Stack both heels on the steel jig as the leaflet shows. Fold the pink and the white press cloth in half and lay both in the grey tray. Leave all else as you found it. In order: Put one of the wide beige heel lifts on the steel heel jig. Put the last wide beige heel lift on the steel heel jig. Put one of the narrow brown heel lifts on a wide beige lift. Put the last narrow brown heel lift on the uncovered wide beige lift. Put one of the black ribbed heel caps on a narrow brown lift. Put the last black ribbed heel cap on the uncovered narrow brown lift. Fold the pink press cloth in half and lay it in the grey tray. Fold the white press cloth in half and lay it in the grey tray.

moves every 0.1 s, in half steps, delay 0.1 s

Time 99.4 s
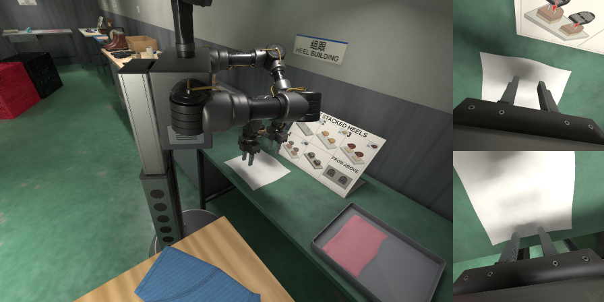C536 R533665454500600499556499417038e569572413 L569665478500600500556500417038e561559526

R490542498 L491542495
R489558496 L491558495
R490560498 L492562496500502500500
R493552501502502499500 L495554497
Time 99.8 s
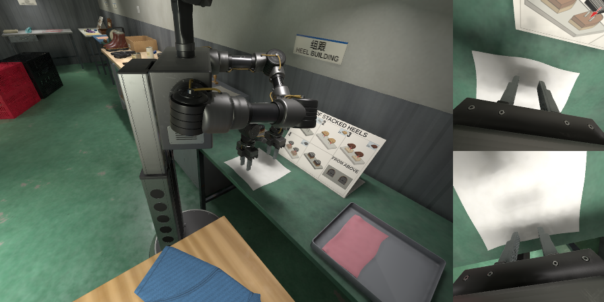C536 R531674453500600499556499417038e568578414 L567674477500600500556500417038e561565525

R496540501 L496540498
R499524498 L499522498e497530505
R499512498 L497512500e496524508
L500504500500498500500e496516508
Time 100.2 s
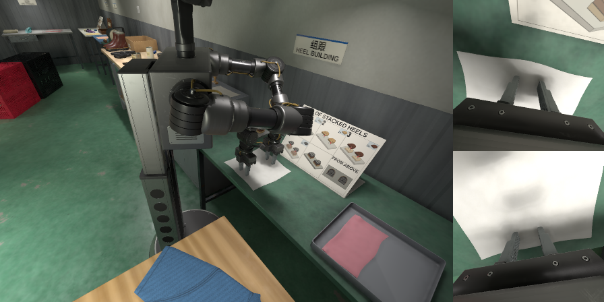C536 R530681453500600500555500416038e567586414 L567681477500600500555500416038e561573524

R502504499500498500490 L500504500500498500490e498508504
hold
R502504499498500501490 L500504500500500500490
R502504499498500501490 L500504500500500500490
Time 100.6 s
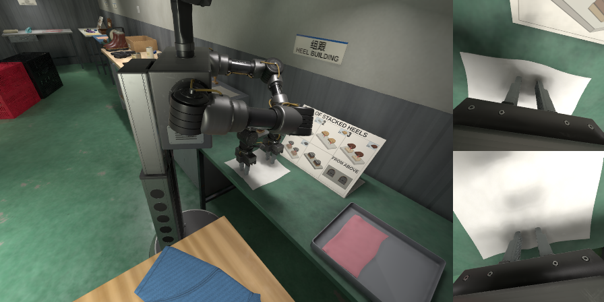C536 R530681453500600500556500417029e567586413 L567681477500600500556500417029e561575525

R502504499500500500490 L500504500500500500490
R502504499500500500490 L500504500500500500490
R500504500500500500490
R500504500500500500490 L500504500500500500490
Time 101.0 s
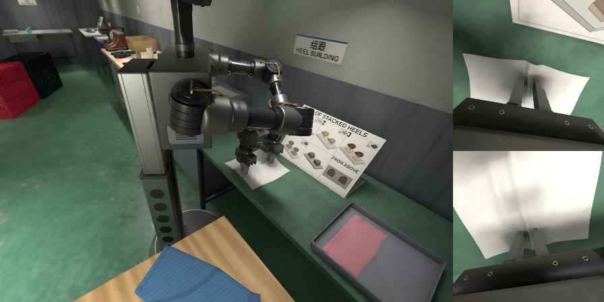C536 R530681453500600500556500417019e567586413 L567681477500600500555500417019e561575525

R500504500500500500490 L500504500500500500490
R502504499500500500495 L501504502500500500495
R502504499500500500495 L500504500498500501495
L500504500500500500495
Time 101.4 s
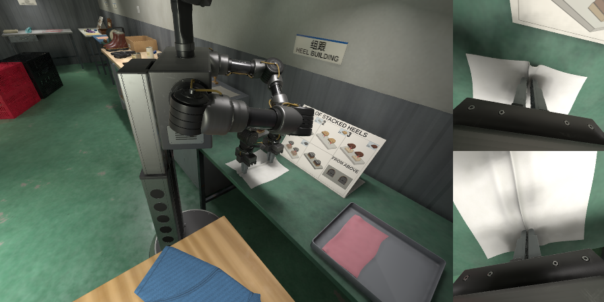C536 R530681453500600500556500417002e567586413 L567681477500600500555500417009e561575525

R500504500 L501504502500500500500
hold
hold
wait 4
R500486500 L503486500
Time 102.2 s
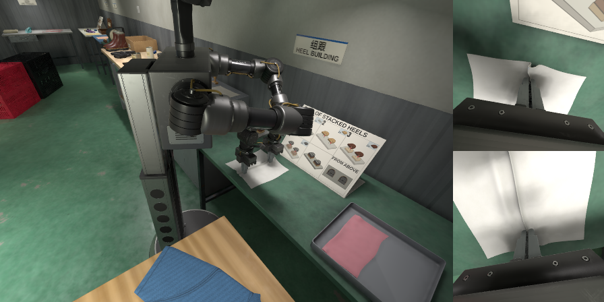C536 R530681453500600500555500417002e567586413 L567681477500600500555500417002e561575525

R502466499 L503466500
R506444501 L506444501
R506430501 L507430502
R511414501e508408506 L514414501
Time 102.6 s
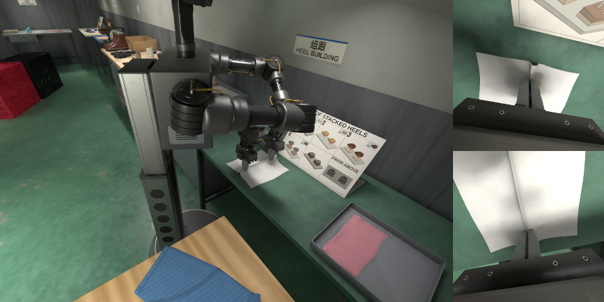C536 R531675453500600500556500417002e568581413 L567675477500600500555500417002e561570527

R516404500 L518402503
R518400500e503392495 L521400504e492418509
R524402501497500500500e501398486 L526400507500498500500e489420512
R540408498495494497500e498404481 L539406510496494498500e484432521
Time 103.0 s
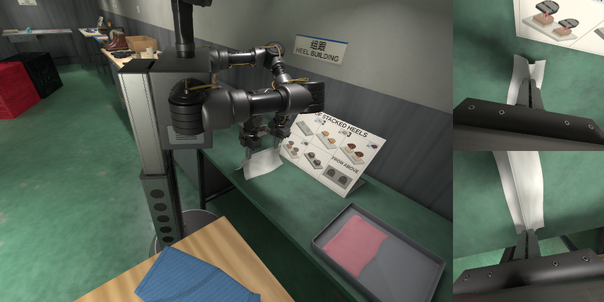C536 R534655453500600501556500417002e570561412 L571656478500600500555499417002e560555529

R557416497495488494500e488396482 L550416516493488495500e481444531
R570438497492482491500e486412486 L556438521491482492500
R574460496491480489500e488444489 L557460523488480489500
R563480498492484491500e495472491 L549480519490482490500
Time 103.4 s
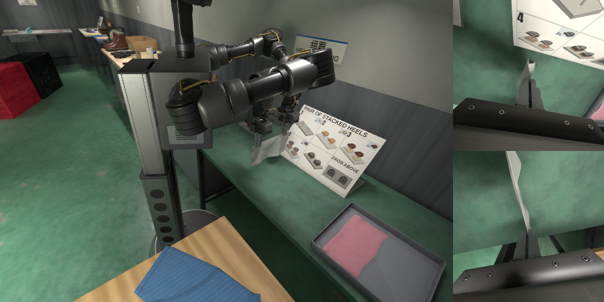C536 R545638453506600497562494422002e568540409 L580638480504600495562494421002e557543535

R547490498495488491500 L535490515492486494500
R525498495 L519496508496492495500
R507500496499496498500
L500500500
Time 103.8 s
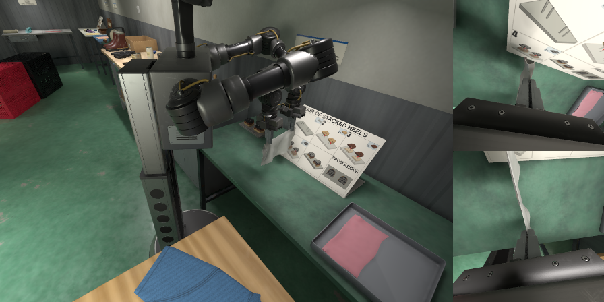C536 R555635452512599495568488428002e567536408 L588635483509599490569486429002e555543540

hold
R499504498
B500500495
B501500485
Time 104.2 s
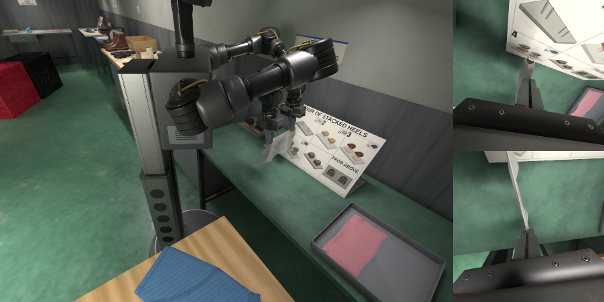C536 R556635452512599494569488428002e567536407 L588635483510599490569486429002e555543540

B501500471
L502500496 B502500458
R499502493 B502500446
R498502494500502500500 L502502496 B503500438
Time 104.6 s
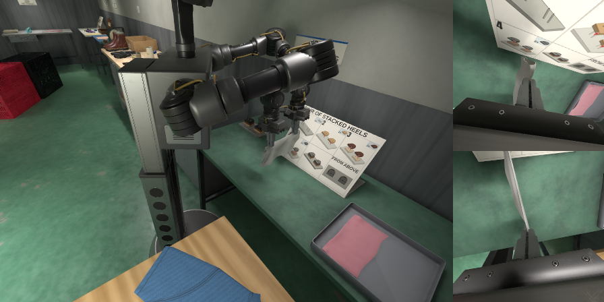C536 R556635445511599493563488423002e564536399 L591635473509599489563486424002e563543532

R496502495 L500502497 B503500431
B503500427
B503500425
B503500425
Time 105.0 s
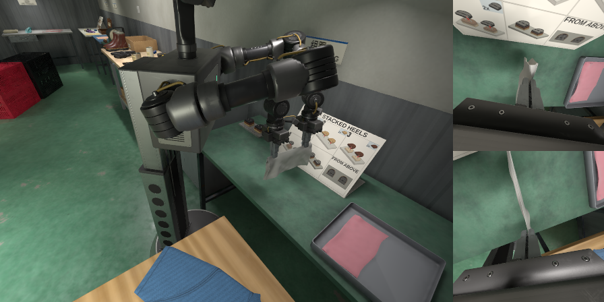C536 R556635421510599491543488410002e551536372 L596635440506599487544486411002e584543501

L500500500 B503500428
B503500433
B502500441
B502500451
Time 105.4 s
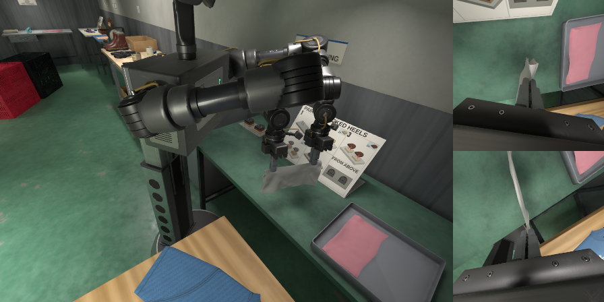C536 R551635403508599490525488404002e539536358 L594635414503599486526486405002e592543480

R497502503 L501500504 B502500463
B501500474
B500500487
R498504504 L502500506
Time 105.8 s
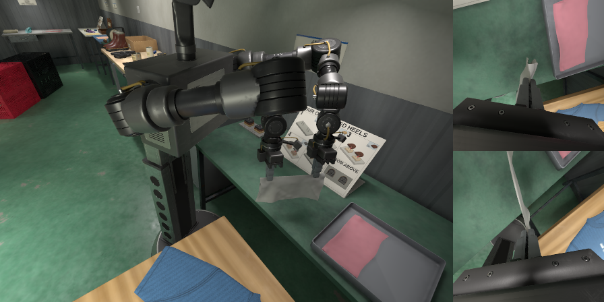C536 R546635392507599489513488402002e529536349 L590635397502599486514486402002e597543464

hold
hold
hold
hold
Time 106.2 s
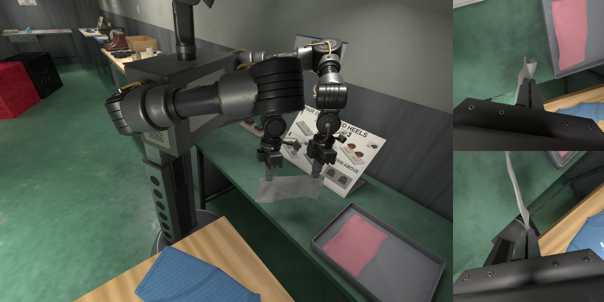C536 R546635392506599488513488402002e528536349 L590635398502599486514486402002e597543463

hold
R497502500
hold
hold
